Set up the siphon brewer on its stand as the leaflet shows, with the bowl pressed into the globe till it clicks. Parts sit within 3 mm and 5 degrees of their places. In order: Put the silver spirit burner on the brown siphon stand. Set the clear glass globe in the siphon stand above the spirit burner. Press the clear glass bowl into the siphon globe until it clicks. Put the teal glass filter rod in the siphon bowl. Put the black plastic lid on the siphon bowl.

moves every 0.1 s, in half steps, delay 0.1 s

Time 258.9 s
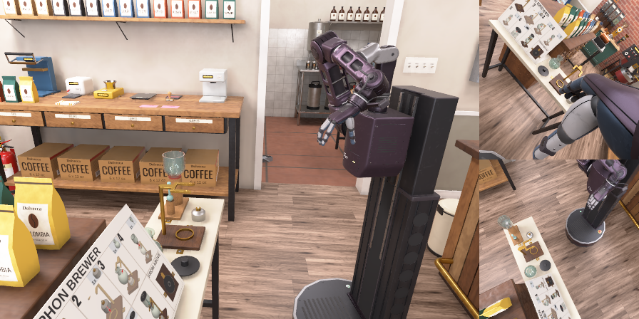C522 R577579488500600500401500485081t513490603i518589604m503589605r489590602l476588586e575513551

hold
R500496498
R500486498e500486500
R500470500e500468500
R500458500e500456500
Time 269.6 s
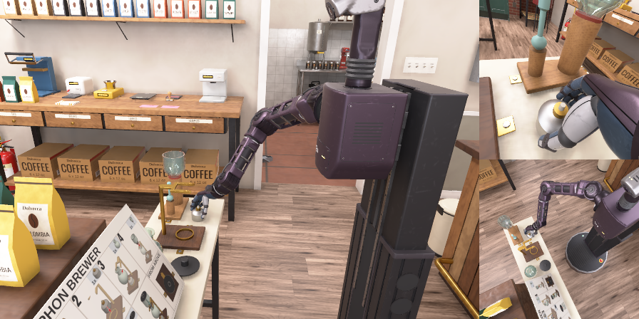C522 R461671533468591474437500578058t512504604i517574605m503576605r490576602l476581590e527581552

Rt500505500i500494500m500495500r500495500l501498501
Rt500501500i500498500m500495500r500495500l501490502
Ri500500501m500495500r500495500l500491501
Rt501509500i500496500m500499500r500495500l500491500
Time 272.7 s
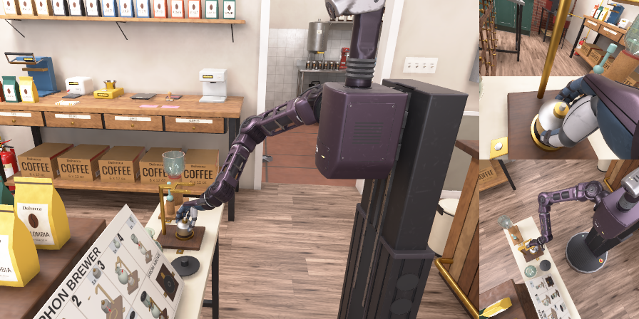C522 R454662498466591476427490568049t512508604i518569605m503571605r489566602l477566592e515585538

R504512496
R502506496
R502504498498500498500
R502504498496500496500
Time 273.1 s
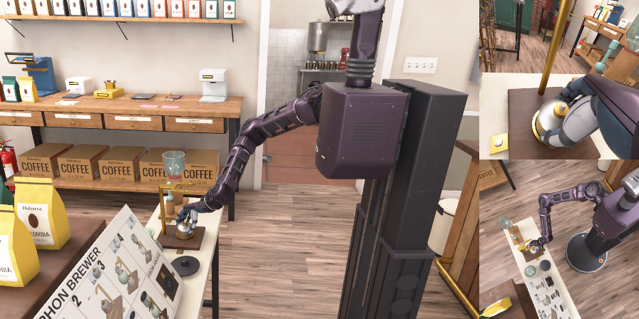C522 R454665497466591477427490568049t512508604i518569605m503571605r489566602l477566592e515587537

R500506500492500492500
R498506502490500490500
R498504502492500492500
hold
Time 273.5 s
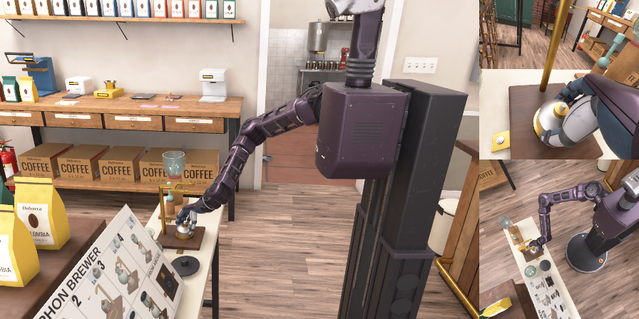C522 R454666497470591472427497568049t512509604i518569605m503571605r489566602l477566592e515586537

R500500500
R502500500500500500500
hold
hold
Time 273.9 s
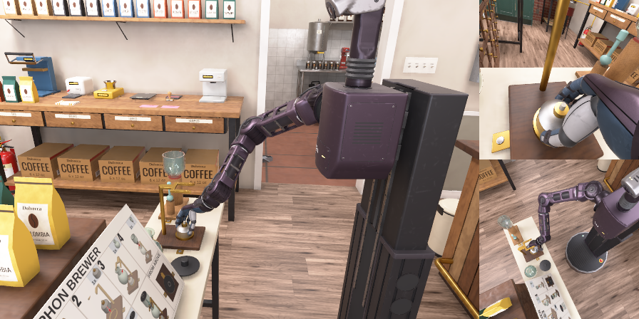C522 R454667498472591471427500568049t512508604i518569605m503571605r489566602l477566592e515586538

Rt499518497i499490499m501495499r501498500
R500498498t500506500i500497500m500498500r500499500
Rt500499500i500501500m500501500r500501500l500501500
R502496500t500497500i500503500m500503500r500503500l500504500
R508482504t500496500i500505500m500505500r500505500l500506500
R515464511t500486500i500514500m500513500r500516500l500514497e505474526
R531444514498500502500t500489500i500511500m500509500r500513500l500512497e516464543
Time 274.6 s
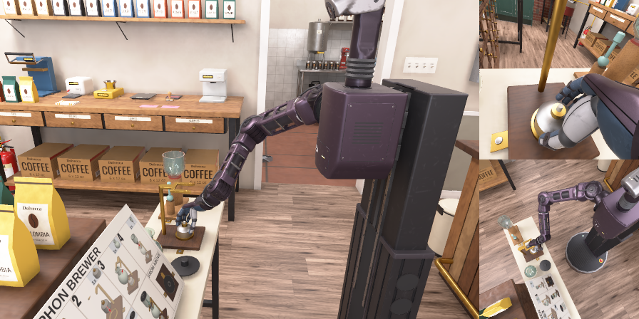C522 R455664499472592471427499568059t512504605i518574606m503576605r489571602l477571592e515585539

R548432508494500506500t500495500r500509500e531464554
R568434491487502513500i500500499e544478552
R581444472481502519500i500499500l500502499
R565460447477502523500e539524516
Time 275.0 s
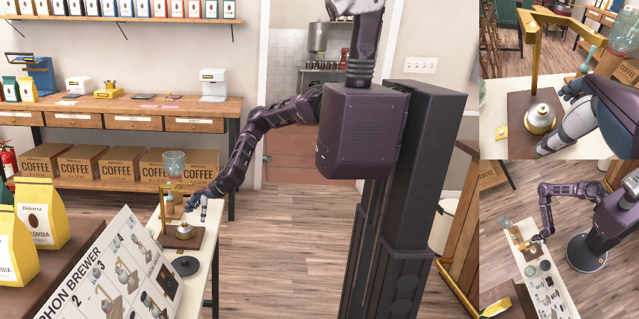C522 R466651499466588466428499569075t512495605i518583605m503583605r489583602l477581589e521579548

R532476425477504523500e527552489
R490494411477504523500l500501500e512572463
R458508408477504523500e507584444
R434520421477502523500e509584436
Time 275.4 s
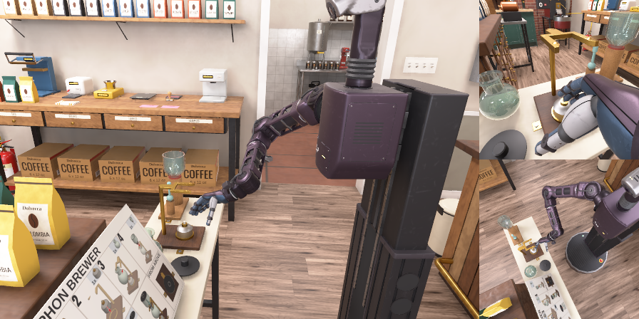C522 R469647483452574453430499571075t512495605i518583606m503583605r489583602l477584588e526588547

R421532438477502523500e515580433
R416538462479504523500e519572431
R417542478481504521500e519564429
R434536489485502515500e517548439
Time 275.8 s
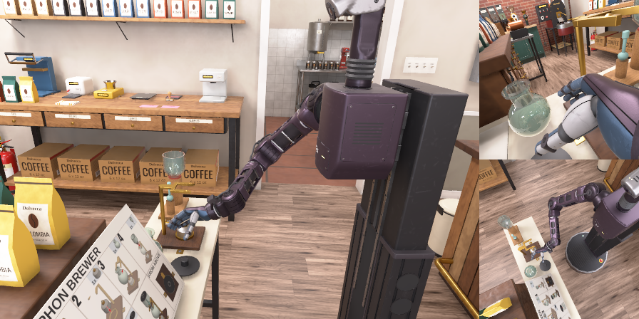C522 R452653472440558444431499573075t512495605i518583606m503583605r489583602l477583588e529604533

R458524494490502510500e512532455
R480512497e507518474
R494504498
hold
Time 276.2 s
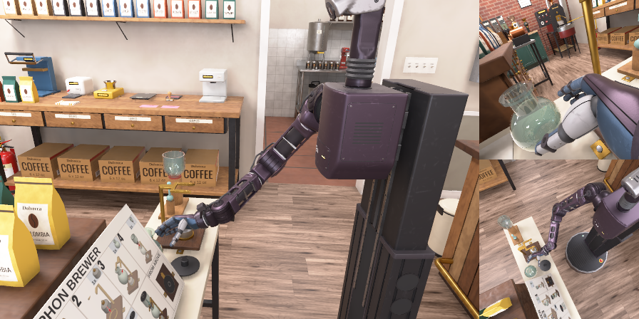C522 R444657471437550441432500573075t512495605i518583606m503583605r489583602l477583588e531611523

hold
hold
hold
R498498498
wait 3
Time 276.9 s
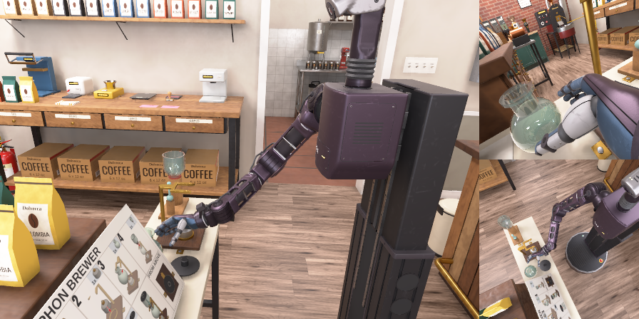C522 R443657471437550441432500573075t512495605i518583606m503583605r489583602l477583588e531612523

Rt500499499i500502499
Rt501493498i500509497m500505499r500502499
Rt500483493i500519491m500514494r500510496l499505497
Rt499478488i500521488m500520490r500518493l499511493
Rt498481487i500518488m500519490r501519491l498517487
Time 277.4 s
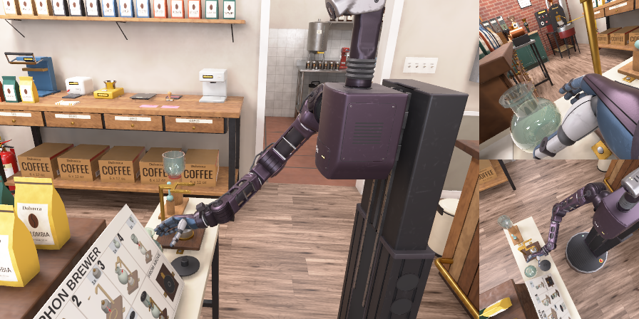C522 R443657471437550441432500573081t513488603i518592602m503589603r489587601l476584588e531612523

Rt499489490i500510492m500514491r500517490l498517485
Rt501496495r500510493l499510490
Rr500506495
Rr500502498l500502497
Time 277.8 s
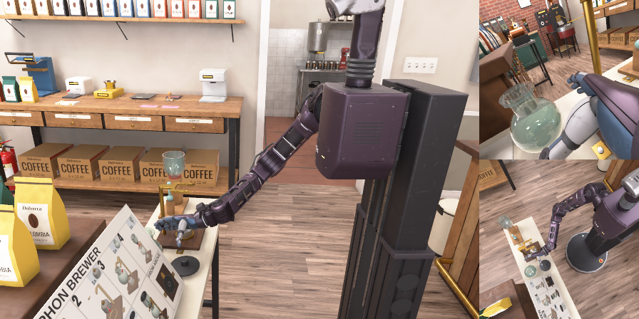C522 R443657471437550441432500573081t512469590i518610590m503609592r489609590l474603573e531612523

R494504492
R483514481e498514466
R469524468e497524440
R460534458500500502500l499502497e492524418
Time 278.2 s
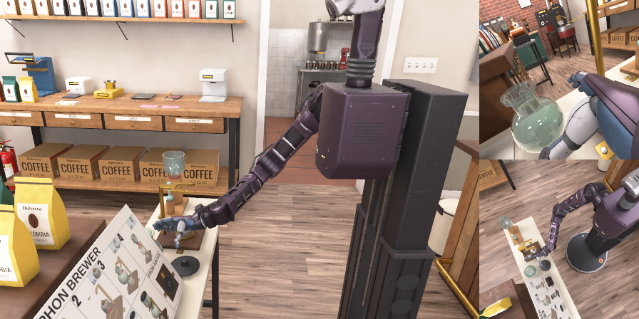C522 R442658469437550441432500573081t513469589i518610590m503610591r489611588l475603572e530613520

R460534458e486518413
R468528464e484506425
R479518477e484500449
R490508490e491498478
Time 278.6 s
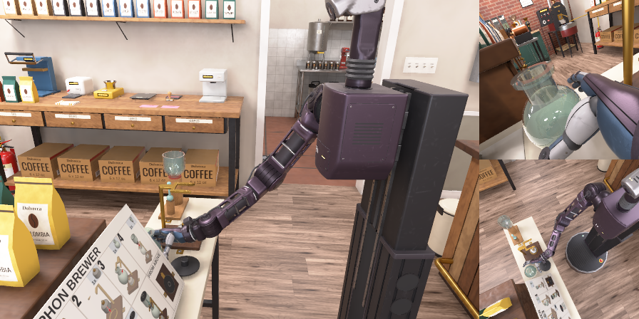C522 R434665461436550441432499573081t513469589i518610590m503610591r489611588l475603572e528616504

Re498500494
hold
Rt500504504i500495504m500495504r500495504l502495506
hold
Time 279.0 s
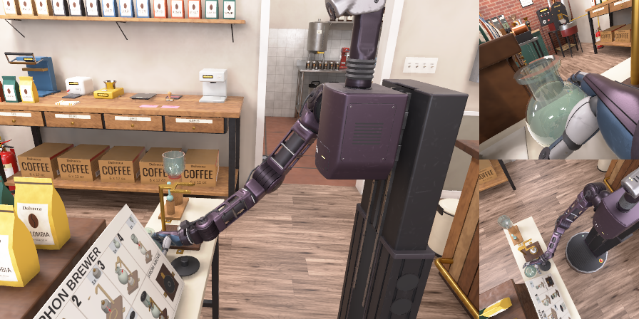C522 R432666460436550441432499573081t513469589i518610590m503610591r489611588l475603572e527616501

Rt500504504i500495504m500496504r500495504l501495505
Ri500496504m500496504r500495504l500495504
Rt500502501i500496503m500495503r500495504l500495504
Rt500502502i500495504m500494504r500495504l500492506
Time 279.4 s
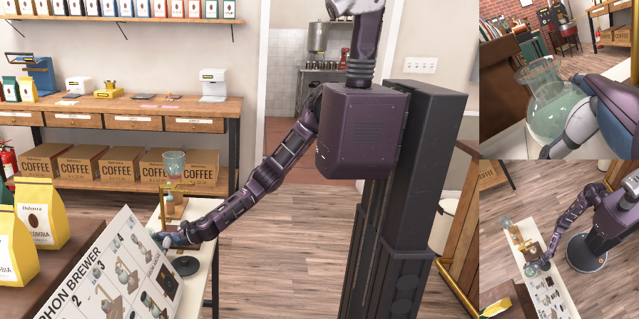C522 R432666460436550441432499573081t513474594i518604595m503605596r489605593l477595580e527616501

Rt500503502i500498501m500495504r500495504l500492505
Rt500503502m500495503r500494503
Rt500504502m500499500r500493504
Rt500504502r500494503l499500500
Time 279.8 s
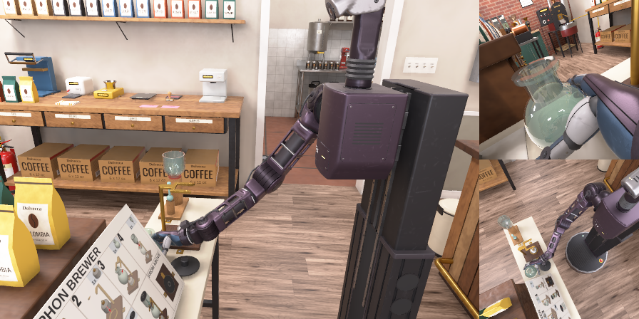C522 R432666460436550441432499573081t513477596i518601597m503599600r490598598l477585587e527616501

Rt500505503r500495503l500501500
Rt500504503r500499500l500504498
Rt500504502r500501499
Rt500504502r500501499
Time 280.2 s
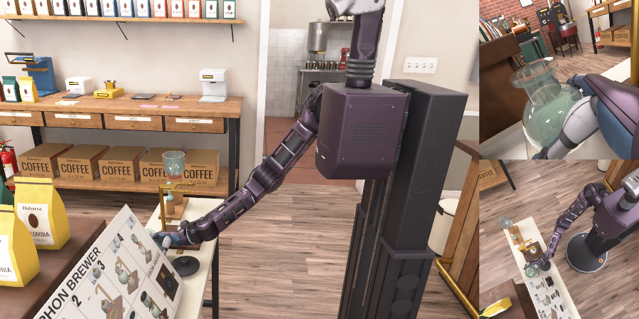C522 R432666460436550441432499573081t512483600i518601597m503599600r490593601l476586587e527616501

Rt500506503
Rt500504502
Rt500504502r500501500
Rt500508502i500497502m500498501l500504497
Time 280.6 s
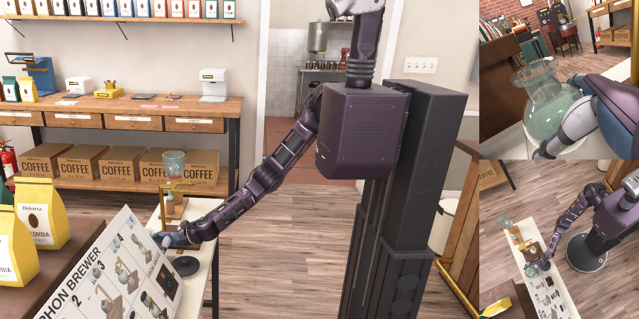C522 R432666460436550441432499573081t512487602i518601597m503599600r489594600l476588585e527616501

Rt500516503i500493503m500496501r500499500
Rt500522503i499490504m500493502
Rm500493502r500497501
Rm500492502r500495502
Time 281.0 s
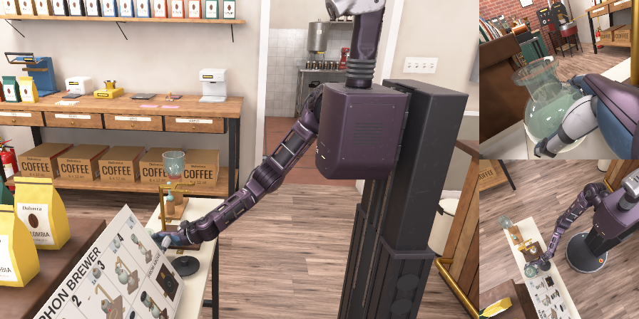C522 R432666460436550441432499573081t513494604i518597599m503599600r489595599l477590584e527616501

hold
Rt499517502i500494502r501496501
Rr501497501
hold
hold
hold
R502500500
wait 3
R502482498
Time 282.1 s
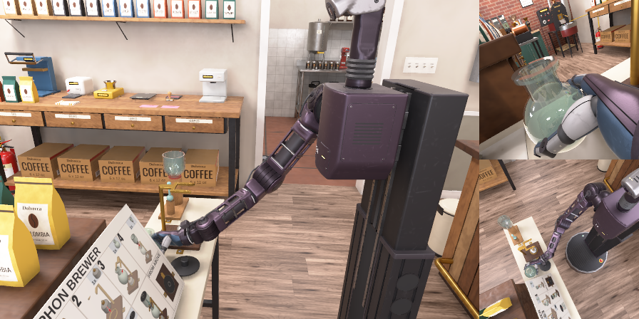C522 R433666460436550441432499573081t513494604i518597598m503598600r489594600l477591583e527616501

R506462500e515504523
R526446507500504500500t499517502r502496501e534512536
R551442516500510500500
R579452528500516500500
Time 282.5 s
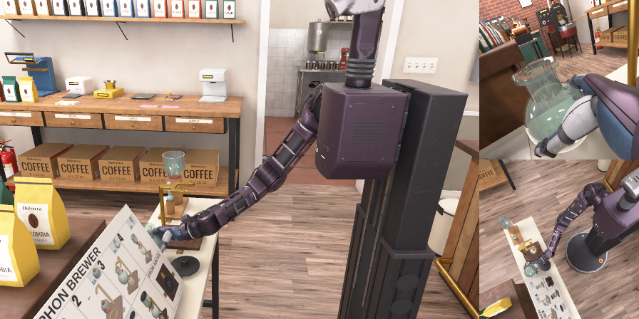C522 R434660461436550442433500574081t512494604i518597598m503598600r489595600l477591583e530617505

R597468533500520500500i498495502m501492502r501495502
R604478535500522502500e584518540
R604480537500522502500e582512536
R602480539500522502500r502496501e581508532
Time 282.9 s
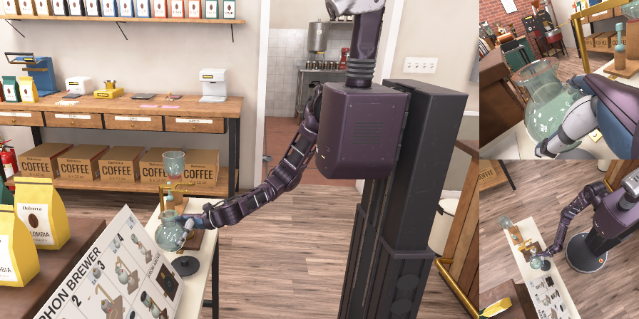C522 R453652468429551451443500582081t512494604i518597598m503598600r489594600l477591583e546621515

R598478543500524502500e591508520
R583470558500524502500e600506507
R562464575500524502500e596500505
R538464582500522502500e576496502
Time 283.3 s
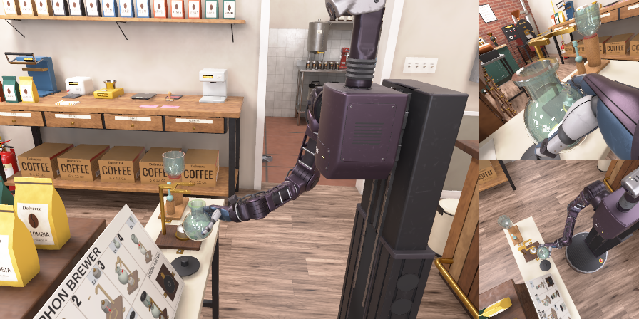C522 R472647479422551463457500590081t512494604i518597598m503598600r489594600l477592583e565623520

R518468577500520502500e546494508
R495476556500514500500
R482486531500508500500
R483492513
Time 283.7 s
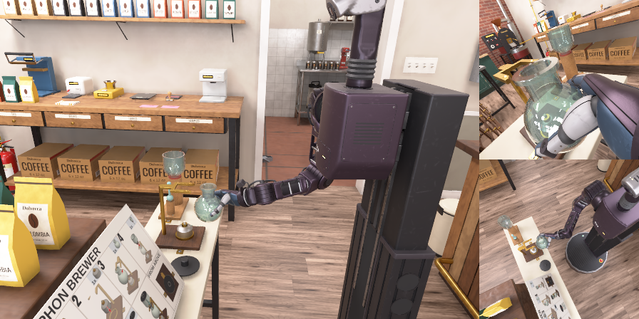C522 R477641494418550473469500595081t512494604i518597598m503598600r489594600l477592583e575621522

R494498502502502502500
hold
hold
R486500497t500516502r502495502
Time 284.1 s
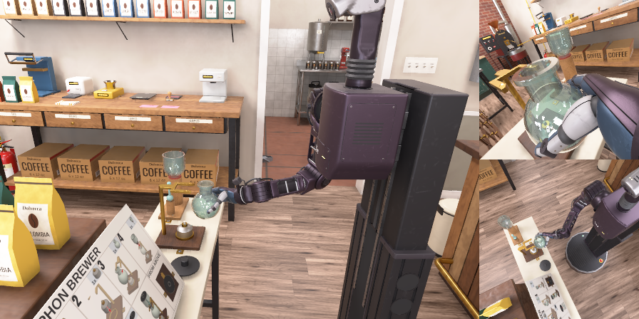C522 R475640496417550475471499596081t512494604i518597598m503598600r489594600l477592583e574622522

R470500497502500500500
R458500498
R454500500r501497501
R452500500e456500496
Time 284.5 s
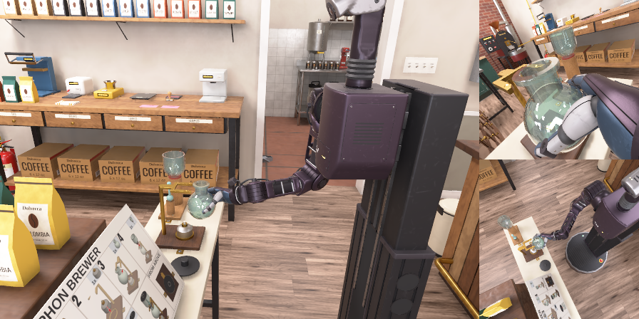C522 R470640496417550475471499596081t512493604i518596599m503598600r489594600l477592583e569622520

R454500500
R458500502
R462500500
R472500501
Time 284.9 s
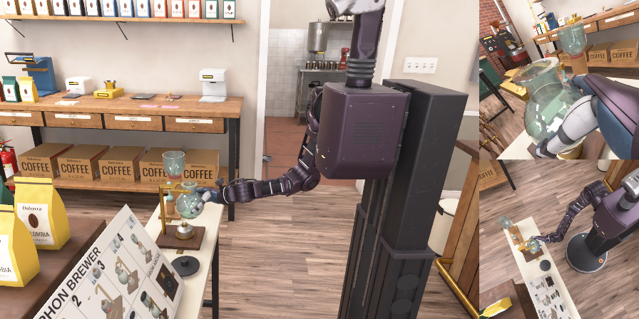C522 R460641496417550475471499596081t512494604i518596599m503598600r489594600l477592583e561623519

R480500499
R490504500
R496506500
R500506498
